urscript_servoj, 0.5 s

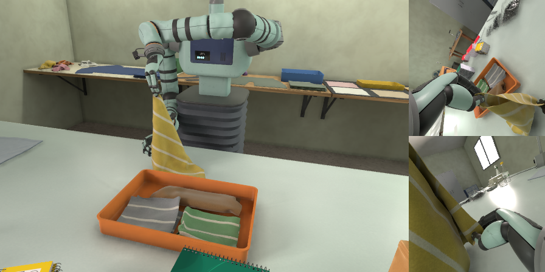R joints -9 -1 -21 100 -57 -24 145, 456 -107 60, 75 59 -29, 62 -79 0, 0, tips 13 43 99, 18 47 103, 4 45 102. L joints 104 10 -81 78 108 -126 137, 476 -81 283, -5 27 -96, -98 -19 0, 0, tips 16 -41 102, 19 -47 106, 6 -39 103. Torso joints 282. Base. Camera 1253 263 470, -90 -22 -37, -25 97 3
servoj([-0.1592, -0.0227, -0.3592, 1.7471, -0.9890, -0.4142, 2.5299]) # right
rq_move(255) # right
set_thumb([0.013, 0.043, 0.099]) # right
set_index([0.018, 0.047, 0.103]) # right
set_middle([0.004, 0.045, 0.102]) # right
servoj([1.8210, 0.1820, -1.4186, 1.3636, 1.8893, -2.2059, 2.3879]) # left
rq_move(255) # left
set_thumb([0.016, -0.041, 0.102]) # left
set_index([0.019, -0.047, 0.106]) # left
set_middle([0.006, -0.039, 0.103]) # left
set_torso([0.282])
set_base([0.000, 0.000, 0.0000])

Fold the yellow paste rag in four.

servoj([-0.1595, -0.0246, -0.3602, 1.7501, -0.9849, -0.4202, 2.5268]) # right
set_thumb([0.016, 0.062, 0.088]) # right
set_index([0.016, 0.029, 0.094]) # right
set_middle([0.004, 0.038, 0.100]) # right
servoj([1.8219, 0.1830, -1.4192, 1.3658, 1.8905, -2.2066, 2.3901]) # left
set_thumb([0.018, -0.068, 0.084]) # left
set_index([0.016, -0.022, 0.092]) # left
set_middle([0.004, -0.033, 0.099]) # left
set_base([0.000, 0.000, 0.0001])
